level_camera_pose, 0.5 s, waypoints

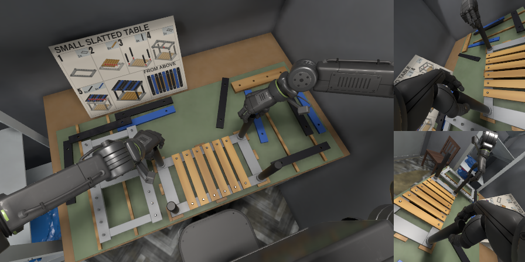R 186 645 317, 1 100 0, -98 1 -22, 27, tips 13 20 105, 20 59 106, 5 59 105, -8 34 52, -18 33 47. L -113 647 204, 0 100 -2, -44 -2 -90, 26, tips 12 -20 104, 20 -58 105, 5 -59 105, -8 -35 54, -19 -34 49. Base. Camera 847, 2 92 38, 100 -2 0
R546661329501600500402501478027t500500500i500500500m500500500r500500500l500500500 L472662301500600498456498410026t500500500i500500500m500500500r500500500l500500500 B500500500

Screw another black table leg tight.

R546661329500600500475500403026m500499500r500500503l500500501 L471662302501600499561499421026t501500500i500501500m500501500r500501501l501500501
